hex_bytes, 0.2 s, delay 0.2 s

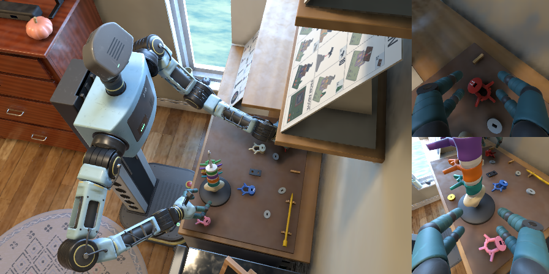R -133 1379 507, 53 64 55, 72 0 -69, 58, tips 19 -37 131, 19 37 131, -19 37 131, -19 -37 131. L 239 1414 804, 55 77 32, 50 0 -86, 58, tips 19 37 131, 19 -37 131, -19 -37 131, -19 37 131. Base. Camera 2257, -7 87 50, 100 8 0

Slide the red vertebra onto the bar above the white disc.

8008008008008008007AE8008008008008008008008008008008008007D28028408008008007C98007F280180080D7F68008008008007F0801800800800
